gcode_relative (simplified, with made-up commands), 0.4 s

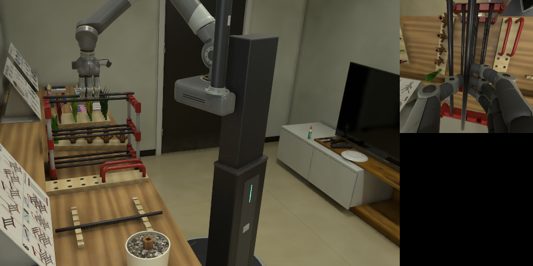R 552 298 364, 15 -7 -99, -89 43 -17, 8, tips 0 -17 176, 30 15 178, 0 15 178, -30 14 178. Base. Camera -872 1225 846, 59 -72 -36, -75 -65 6

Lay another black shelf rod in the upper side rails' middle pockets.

G91 G1 X-0.2 Y0.0 Z-4.8 A0.0 B0.0 C0.0 S0.0
